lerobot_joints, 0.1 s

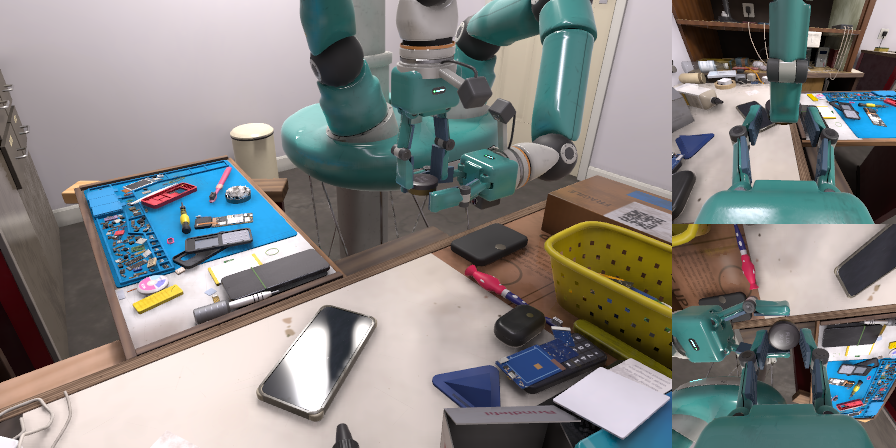R joints 8 21 101 -23 58 10, 473 -312 166, 0 0 -100, -8 -100 0, 41. L joints -27 76 79 101 63 28, 472 -307 136, -9 -100 0, -100 9 0, 56. Torso joints 456. Camera 905 -680 399, -77 42 -48, 50 86 -5
{"right_j1.pos": 7.8, "right_j2.pos": 21.1, "right_j3.pos": 100.6, "right_j4.pos": -23.5, "right_j5.pos": 57.5, "right_j6.pos": 9.5, "right_grip.pos": 42, "left_j1.pos": -26.8, "left_j2.pos": 76.0, "left_j3.pos": 79.4, "left_j4.pos": 100.8, "left_j5.pos": 62.9, "left_j6.pos": 27.7, "left_grip.pos": 58, "t1.pos": 455.6}

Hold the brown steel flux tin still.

{"right_j1.pos": 7.8, "right_j2.pos": 21.1, "right_j3.pos": 100.5, "right_j4.pos": -23.5, "right_j5.pos": 57.5, "right_j6.pos": 9.5, "right_grip.pos": 32, "left_j1.pos": -26.7, "left_j2.pos": 76.2, "left_j3.pos": 79.1, "left_j4.pos": 100.9, "left_j5.pos": 63.2, "left_j6.pos": 27.4, "left_grip.pos": 17, "t1.pos": 455.6}
